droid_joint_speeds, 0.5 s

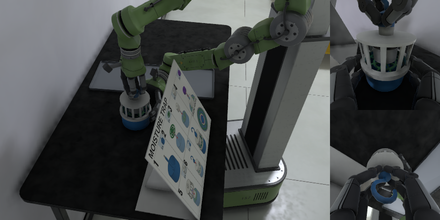R joints -42 40 46 3 35 -109 148, 512 193 138, -1 -1 -100, 33 -94 0, 1, tips 19 -13 146, 18 5 144, -18 13 147, -18 -6 145. L joints -38 -16 53 27 69 102 -6, 503 181 42, 60 77 -21, 79 -62 1, 103, tips 18 61 147, 18 -59 147, -18 -54 147, -18 55 147. Torso joints 690. Base. Camera 521 1006 823, -10 -72 -69, -99 13 1

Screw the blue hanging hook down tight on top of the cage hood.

[-0.01, -0.05, 0.01, 0.07, 0.00, -0.03, -0.24, 0.48, 0.001, -0.031, 0.000, 0.000, 0.035, -0.001, 0.000, 0.033, -0.001, 0.000, -0.036, -0.002, 0.00, 0.00, 0.00, 0.00, 0.00, 0.00, 0.00, 0.30, 0.000, 0.000, 0.000, 0.000, 0.000, 0.000, 0.000, 0.000, 0.000, 0.000, 0.000, 0.000, 0.000, 0.000, 0.000, 0.000]
